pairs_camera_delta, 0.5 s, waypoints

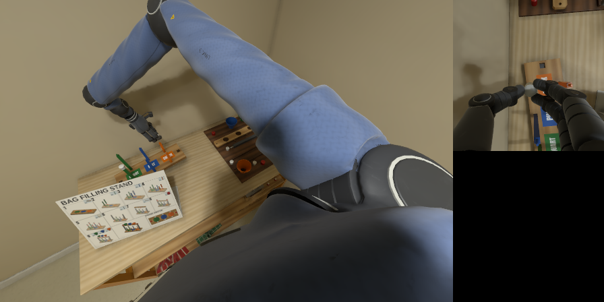R -425 -95 913, 23 40 89, 46 76 -46, 12, tips 0 -18 176, 15 18 178, -15 16 177. Base. Head -31 53. Camera 867, 0 -60 -80

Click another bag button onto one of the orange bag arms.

position x=-2 y=+4 z=+5 rotation rx=+1.1 ry=+1.0 rz=-0.8 grip=-12 thumb thumb_x=+0 thumb_y=+21 thumb_z=-9 index index_x=+0 index_y=-19 index_z=-8 middle middle_x=+0 middle_y=-16 middle_z=-7 | base forward=+0 left=+0 turn_left=+0.0
